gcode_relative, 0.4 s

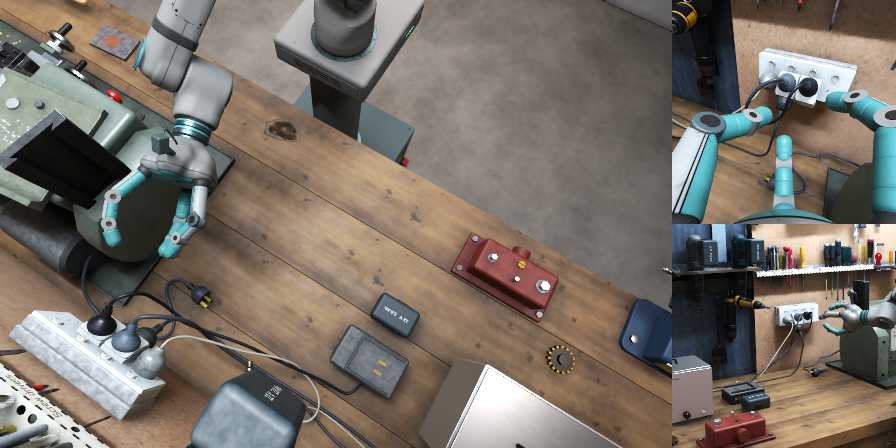R 82 -682 266, 33 -93 -13, -88 -26 -40, 58, tips 0 -26 179, 56 32 179, -23 13 179. Camera 394 -645 867, -14 23 -96, 85 53 0

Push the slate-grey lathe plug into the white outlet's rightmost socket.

G91 G1 X11.5 Y5.3 Z-11.7 A3.1 B12.5 C10.3 S58.7
